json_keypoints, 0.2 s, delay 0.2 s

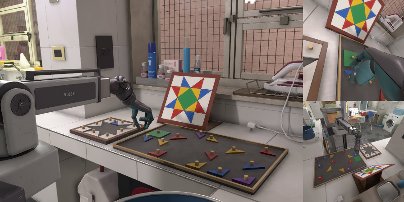R 666 -84 929, 0 1 -100, 71 -70 0, 22, tips 14 29 122, 23 66 123, 6 66 123, -9 31 78, -18 32 70. Base. Camera -388 -659 1307, 87 44 -21, 44 -90 -3
{"arm": {"points": [665.8, -84.5, 1048.9, 651.4, -68.9, 928.9, 681.0, -98.1, 928.8], "thumb": [14.5, 29.3, 122.1], "index": [23.3, 66.0, 123.3], "middle": [5.8, 65.8, 122.7], "ring": [-8.8, 31.2, 78.3], "little": [-18.4, 32.1, 70.0]}, "base": [0.0, 0.0, 0.000]}

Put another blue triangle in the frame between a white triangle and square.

{"arm": {"points": [651.1, -113.4, 1035.2, 637.9, -98.6, 915.1, 664.6, -130.0, 915.3], "thumb": [14.8, 30.1, 122.1], "index": [23.3, 65.4, 122.5], "middle": [5.8, 65.9, 122.7], "ring": [-8.7, 30.9, 77.4], "little": [-18.2, 32.2, 70.3]}}
